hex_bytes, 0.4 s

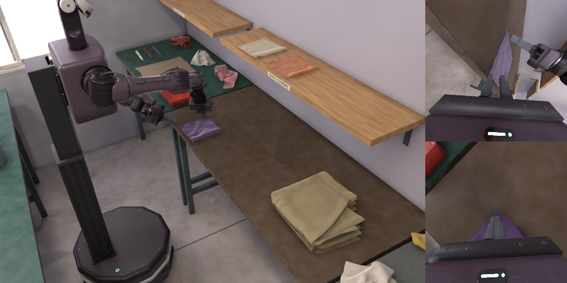R -122 1146 1786, 8 93 36, 97 0 -22, 0. L -276 1143 1733, 88 41 -24, 39 -91 -10, 14. Base. Camera 1176, -4 59 80, 100 7 0

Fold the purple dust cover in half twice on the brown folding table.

7D980669F7EA7E97F7DD17F481A7A78027FD7F7D06800800800
